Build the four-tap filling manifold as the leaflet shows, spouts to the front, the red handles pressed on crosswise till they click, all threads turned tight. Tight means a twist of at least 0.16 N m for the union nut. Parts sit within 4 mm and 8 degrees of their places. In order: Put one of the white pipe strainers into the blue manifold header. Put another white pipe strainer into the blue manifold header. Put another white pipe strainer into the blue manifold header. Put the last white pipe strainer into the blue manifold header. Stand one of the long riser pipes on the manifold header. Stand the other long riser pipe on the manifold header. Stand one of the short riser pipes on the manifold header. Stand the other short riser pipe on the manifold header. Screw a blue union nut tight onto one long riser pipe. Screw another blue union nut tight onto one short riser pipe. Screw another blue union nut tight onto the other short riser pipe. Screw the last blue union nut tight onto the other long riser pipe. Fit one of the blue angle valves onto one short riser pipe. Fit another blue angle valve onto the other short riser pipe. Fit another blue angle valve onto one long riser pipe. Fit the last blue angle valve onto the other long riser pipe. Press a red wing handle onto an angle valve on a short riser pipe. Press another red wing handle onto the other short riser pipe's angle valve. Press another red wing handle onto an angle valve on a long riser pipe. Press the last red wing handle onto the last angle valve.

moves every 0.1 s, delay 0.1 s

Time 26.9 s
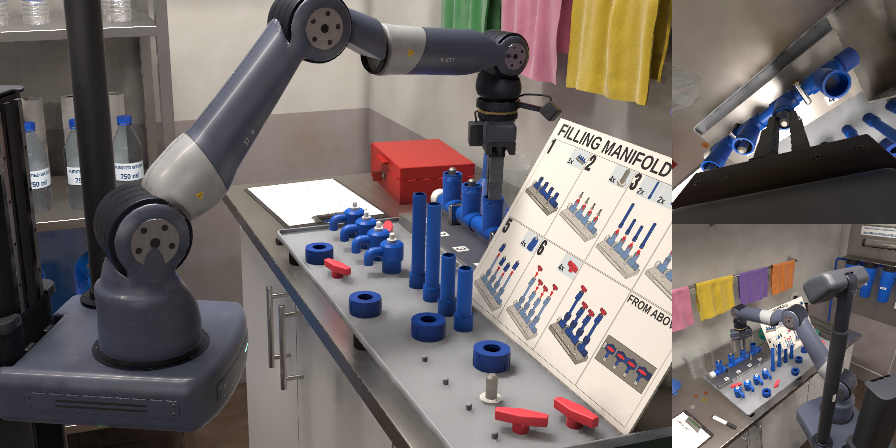C518 R566611612500600500496500400026e491537574

hold
R499496499
R499489499
R497482489
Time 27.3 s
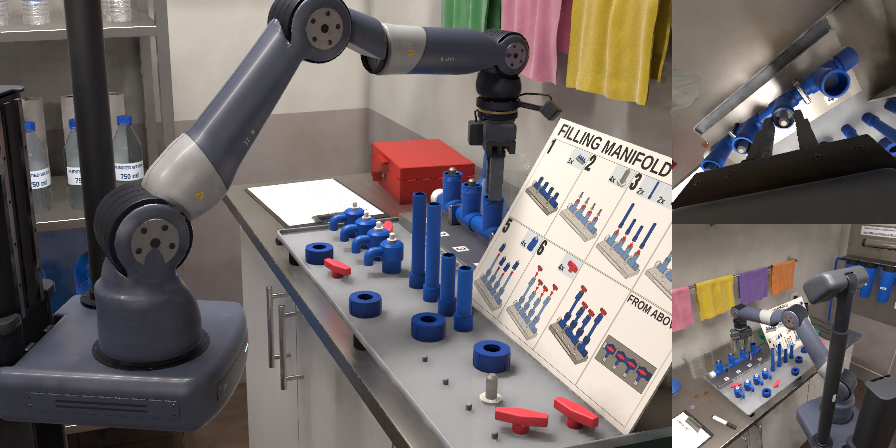C518 R566609612500600500496500400030e491537574

R495479469500503500500
R492482453500506500500
R491488446500507500500
R490494446500507500500
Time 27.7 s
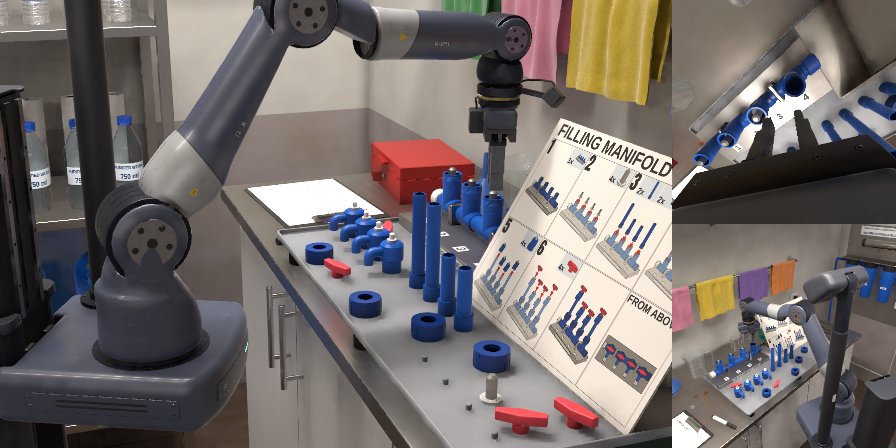C518 R563602595500600500489500401030e485529565

R490498444500508500500
R489501444500508500500
R489504443500508500500
R489505444500508500500
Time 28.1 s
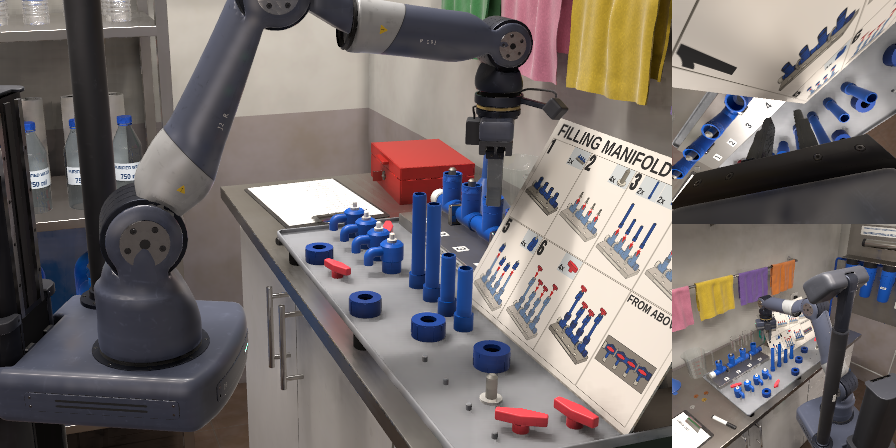C518 R558603571500600501477501403030e478522554

R490507445499508501500
R490509445499508501500
R490510445499507500500
R490510445500506500500
